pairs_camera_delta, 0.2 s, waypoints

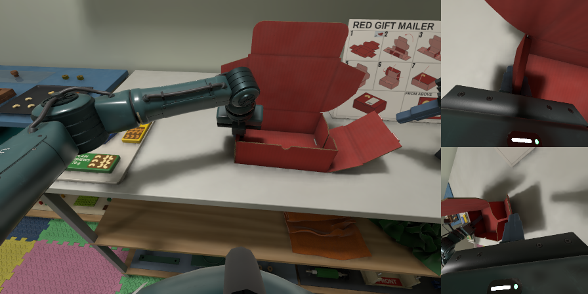R 431 -70 470, -48 24 84, 81 50 31, 0. L 54 -42 593, 6 37 93, 99 9 -10, 10. Base. Head 5 43. Camera 394, 0 -73 -68

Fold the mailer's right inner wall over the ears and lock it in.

R: position x=+6 y=+29 z=+30 rotation rx=+0.3 ry=-3.3 rz=+3.5 grip=+1 | L: position x=-2 y=+19 z=+19 rotation rx=+1.0 ry=-0.5 rz=+0.0 grip=-1 | base forward=+0 left=+0 turn_left=+0.0
